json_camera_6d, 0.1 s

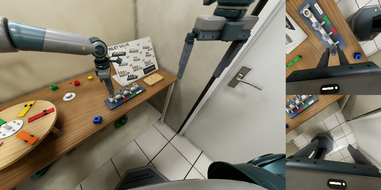R 204 -77 349, 0 69 72, 100 -4 4, 128. L -198 -28 600, 0 70 72, 21 70 -68, 33. Base. Camera 512, 0 -70 -72
{"right": {"position": [0.204, -0.077, 0.349], "rotation": [-0.056, -0.719, 0.693, 0.998, -0.042, 0.037], "gripper": 0.128}, "left": {"position": [-0.198, -0.028, 0.600], "rotation": [0.977, -0.154, 0.148, 0.214, 0.701, -0.680], "gripper": 0.033}, "base": [0.000, 0.000, 0.000]}

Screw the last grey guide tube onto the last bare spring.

{"right": {"position": [0.204, -0.077, 0.349], "rotation": [-0.056, -0.719, 0.693, 0.998, -0.042, 0.038], "gripper": 0.128}, "left": {"position": [-0.198, -0.013, 0.618], "rotation": [0.977, -0.154, 0.147, 0.213, 0.702, -0.680], "gripper": 0.023}, "base": [0.000, 0.000, 0.000]}
